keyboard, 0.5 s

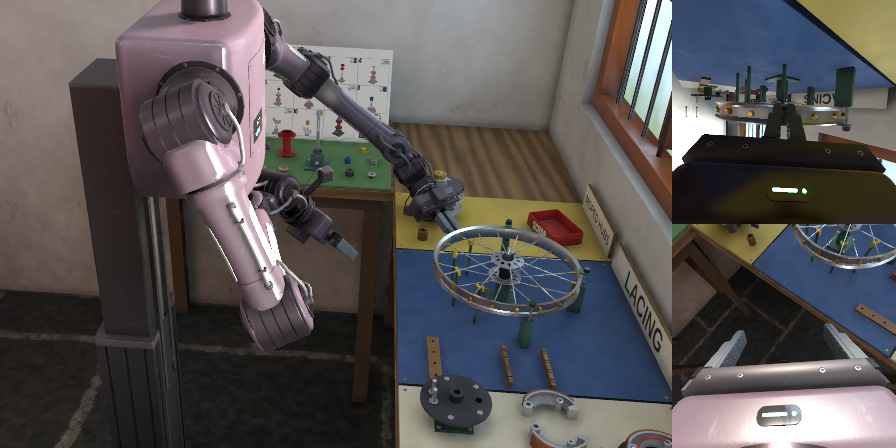R 22 781 1285, 51 75 41, 62 0 -78, 110. L 314 870 1478, 50 44 -75, 84 -3 54, 7. Base. Camera 952, 2 50 87, 100 -4 0

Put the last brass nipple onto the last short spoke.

L> i11 q4 l17 x7
